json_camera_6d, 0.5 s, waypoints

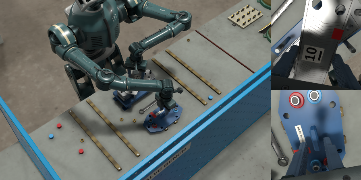R 154 111 1763, 0 61 79, 64 61 -47, 29. L 4 -76 1810, 0 61 80, -97 -19 15, 63. Base. Camera 2364, 0 -61 -80
{"right": {"position": [0.154, 0.111, 1.763], "rotation": [0.771, -0.507, 0.385, 0.637, 0.609, -0.473], "gripper": 0.029}, "left": {"position": [0.004, -0.076, 1.810], "rotation": [-0.243, 0.772, -0.587, -0.970, -0.191, 0.150], "gripper": 0.063}, "base": [0.000, 0.000, 0.000]}

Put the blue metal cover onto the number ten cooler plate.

{"right": {"position": [0.153, 0.112, 1.763], "rotation": [0.770, -0.508, 0.386, 0.638, 0.613, -0.467], "gripper": 0.029}, "left": {"position": [0.005, -0.074, 1.812], "rotation": [-0.766, 0.512, -0.388, -0.643, -0.608, 0.466], "gripper": 0.053}, "base": [0.000, 0.000, 0.000]}
